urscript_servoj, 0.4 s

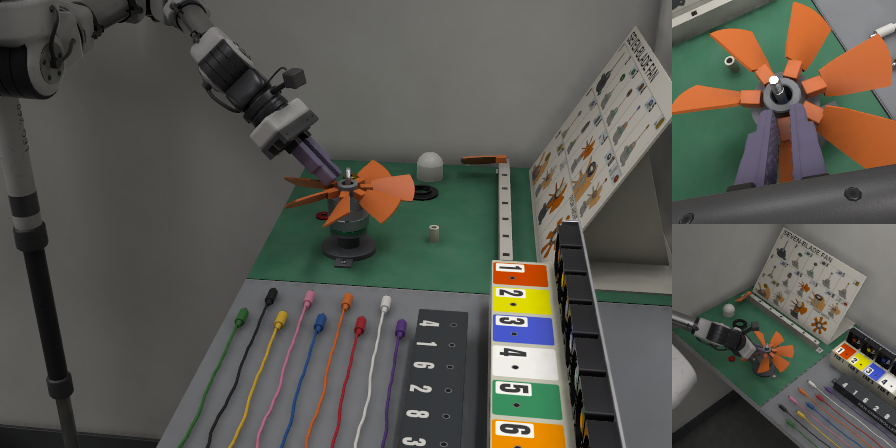R joints -84 98 97 142 -47 -50 116, 693 29 940, 72 -18 -67, -23 -97 1, 11. Torso joints 628. Base. Camera 909 -1207 1437, -15 90 -42, 99 16 -1
servoj([-1.4574, 1.7163, 1.6879, 2.4786, -0.8230, -0.8655, 2.0167])
rq_move(229)
set_torso([0.628])
set_base([0.000, 0.000, 0.0000])

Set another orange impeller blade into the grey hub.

servoj([-1.4509, 1.6700, 1.7425, 2.4636, -0.7545, -0.8546, 2.0162])
rq_move(254)
